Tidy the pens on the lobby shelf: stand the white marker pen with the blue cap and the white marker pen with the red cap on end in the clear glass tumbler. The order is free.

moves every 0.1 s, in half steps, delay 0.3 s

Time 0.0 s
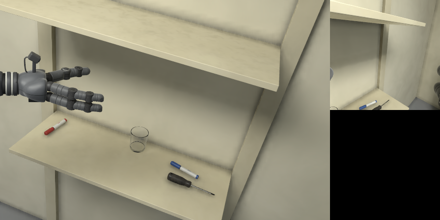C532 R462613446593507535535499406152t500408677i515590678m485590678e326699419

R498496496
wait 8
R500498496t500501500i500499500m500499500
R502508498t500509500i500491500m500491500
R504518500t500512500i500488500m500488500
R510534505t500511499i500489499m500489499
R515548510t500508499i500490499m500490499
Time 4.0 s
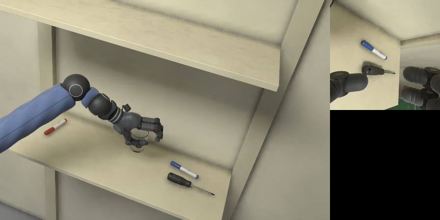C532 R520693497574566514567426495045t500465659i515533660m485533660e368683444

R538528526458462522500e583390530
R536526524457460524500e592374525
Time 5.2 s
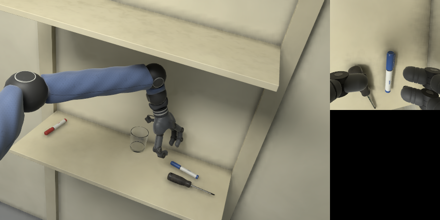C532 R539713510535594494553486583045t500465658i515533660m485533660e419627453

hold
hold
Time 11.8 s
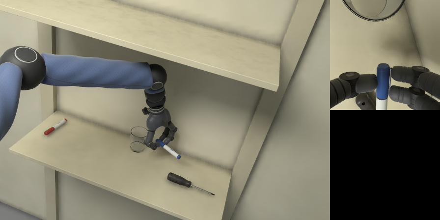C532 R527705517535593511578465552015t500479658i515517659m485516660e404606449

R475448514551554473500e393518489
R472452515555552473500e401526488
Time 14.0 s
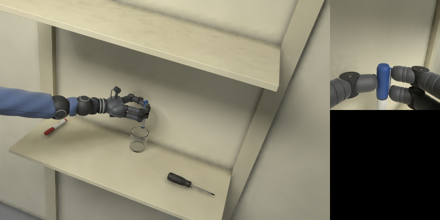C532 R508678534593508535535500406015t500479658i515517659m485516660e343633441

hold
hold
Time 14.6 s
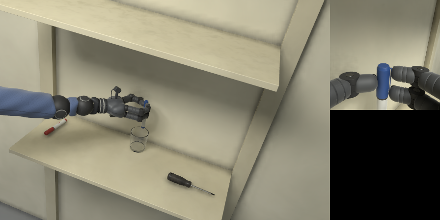C532 R508678534593508535535500406015t500479658i515517659m485516660e344633441

R502550498e521534512
R500554498
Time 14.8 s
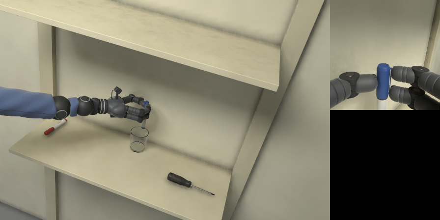C532 R510679534593509535535500406015t500479658i515517659m485516660e345634442

R500556496
R500550496
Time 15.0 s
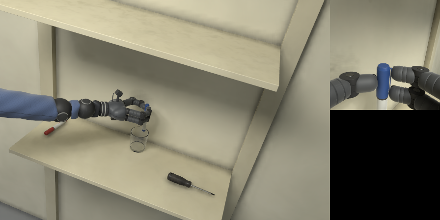C532 R510684534593510535535501406015t500479658i515517659m485516660e346636442

R498544496
R498538496e514534505
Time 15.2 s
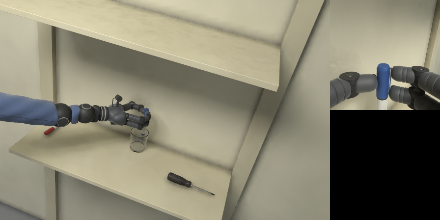C532 R510692534593510535535501406015t500479658i515517659m485516660e347641443

R498528496e514526505
R500520496e514522505
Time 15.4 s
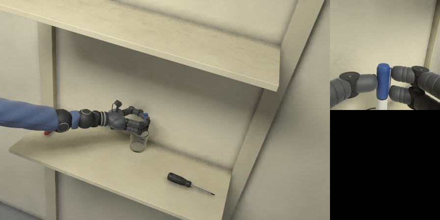C532 R510696534593510535535501406015t500479658i515517659m485516660e347645443

R498516498e514518505
R498506500e510514503
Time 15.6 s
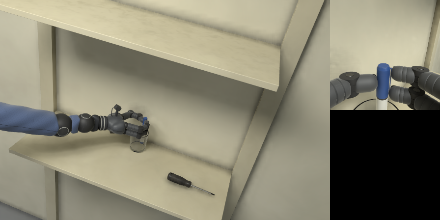C532 R510701534593509535535501406015t500479658i515517659m485516660e348647443

R498502498
hold
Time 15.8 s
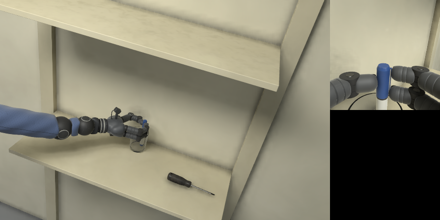C532 R510703534593510535535501406015t500479658i515517659m485516660e348648444

hold
hold
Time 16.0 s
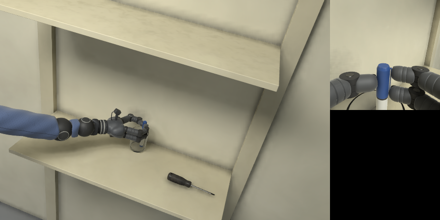C532 R510704534593510535535501406015t500479658i515517659m485516660e348649443

Rt500504498i500497499m500496499
Rt500502500i500499500m500499500
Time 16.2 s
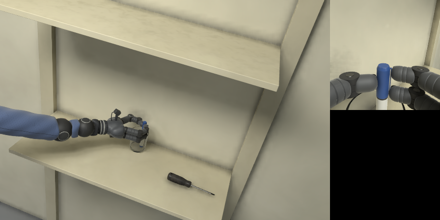C532 R510704534593510535535501406015t500479658i515517659m485516660e348649443

Rt500499500i500501500m500501500
Rt500498500i500502500m500502500
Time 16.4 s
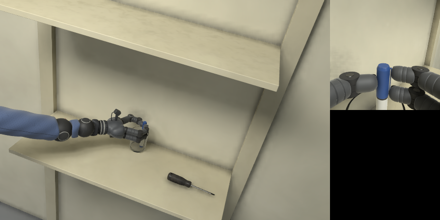C532 R510704534593510535535501406015t500479658i515517659m485516660e348649443

Rt500497499i500503499m500503499
Rt500496500i500504500m500504500
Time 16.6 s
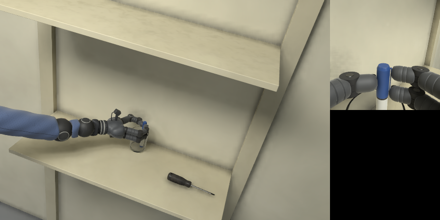C532 R510704534593510535535501406016t500479659i515517660m485517660e348649443

Rt500492500i500509500m500510500
Rt500494500
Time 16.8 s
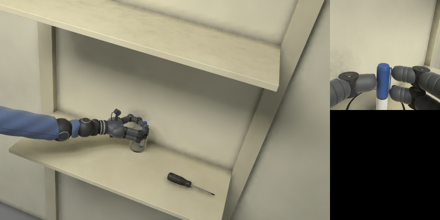C532 R510704534593510535535501406019t500477659i515519660m485518660e348649443

Ri500506500
hold
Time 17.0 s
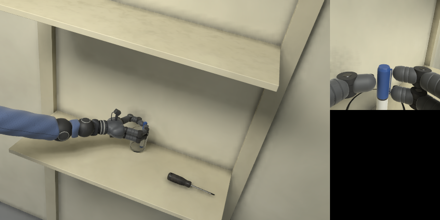C532 R510704534593510535535501406024t500475659i515521660m485521660e348649443

hold
hold
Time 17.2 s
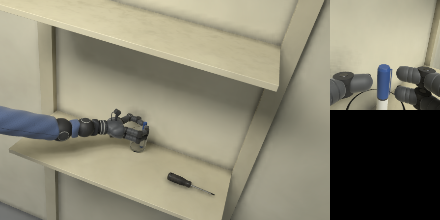C532 R510704534593510535535501406035t500470658i515527660m485528660e348649443

hold
hold
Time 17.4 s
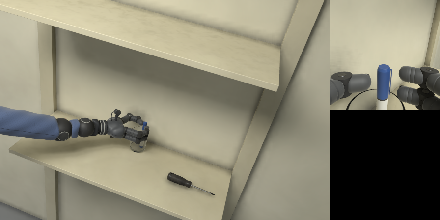C532 R510704534593510535535501406036t500470658i515528660m485528660e348649443

hold
hold
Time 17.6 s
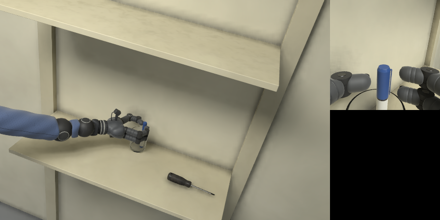C532 R510704534593510535535501406036t500469658i515528660m485528660e348649443

hold
hold
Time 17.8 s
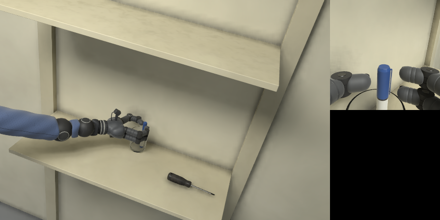C532 R510704534593510535535501406036t500469658i515528660m485528660e348649443

hold
hold
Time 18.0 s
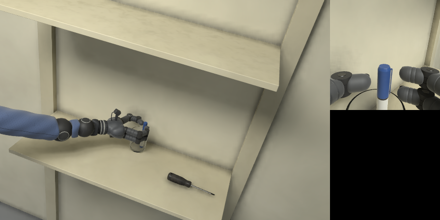C532 R510704534593510535535501406036t500469658i515528660m485528660e348649443

hold
hold
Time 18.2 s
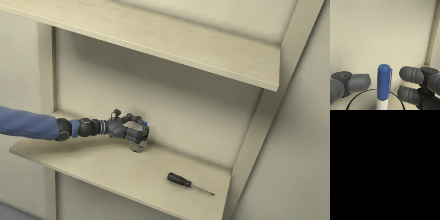C532 R510704534593510535535501406036t500469658i515528660m485528660e348649443

hold
hold
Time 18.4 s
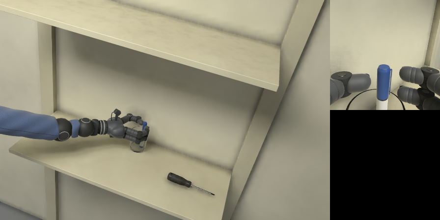C532 R510704534593510535535501406036t500469658i515528660m485528660e348649443

hold
R487492493
